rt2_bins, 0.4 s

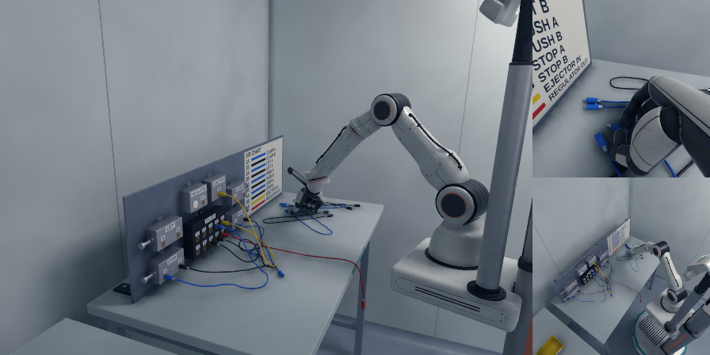R 783 -180 847, 49 10 -86, 20 -98 0, 0, tips 25 52 153, 26 79 156, 9 63 90, -14 59 80, -31 59 73. Base. Camera -225 1230 1471, 62 -74 -26, -77 -64 1

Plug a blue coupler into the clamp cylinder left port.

0 128 128 139 128 128 128 255 129 136 124 129 120 124 128 128 128 128 128 128 128 128 129 128 128 128
